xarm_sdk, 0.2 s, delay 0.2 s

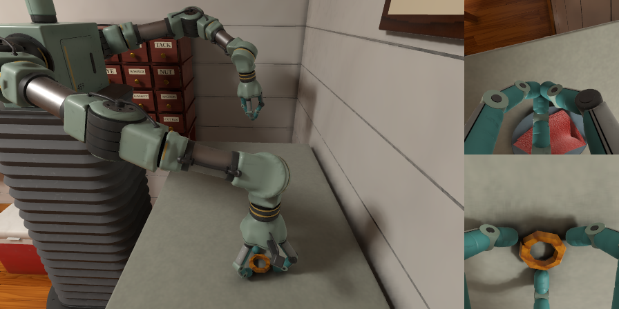R 633 -400 5, 0 1 -100, -95 30 0, 56, tips 0 -36 137, 31 18 137, -31 18 137. L 629 200 140, 17 13 -98, 93 30 21, 0, tips 0 6 146, 6 -5 147, -7 -5 147. Camera 584 -811 500, -3 88 -47, 100 4 1
right.set_servo_cartesian([633.3, -399.8, 5.0, -179.9, 0.4, -107.4])
right.set_gripper_position(335)
right.move_thumb(0.0, -35.5, 137.0)
right.move_index(31.1, 18.3, 137.0)
right.move_middle(-31.4, 18.1, 137.0)
left.set_servo_cartesian([629.1, 199.8, 140.0, 168.1, -4.1, 108.7])
left.set_gripper_position(0)
left.move_thumb(0.0, 6.4, 146.3)
left.move_index(6.0, -5.2, 146.7)
left.move_middle(-6.8, -4.7, 147.0)

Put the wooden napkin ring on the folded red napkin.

right.set_servo_cartesian([632.6, -399.8, 2.6, -180.0, 0.4, -107.3])
right.set_gripper_position(277)
right.move_thumb(0.0, -30.5, 132.9)
right.move_index(26.3, 15.3, 132.9)
right.move_middle(-26.4, 15.1, 133.0)
left.set_servo_cartesian([630.1, 199.8, 139.4, 168.1, -4.1, 108.7])
left.move_thumb(0.0, 1.9, 144.3)
left.move_index(1.0, -2.9, 143.9)
left.move_middle(-1.4, -2.1, 144.3)
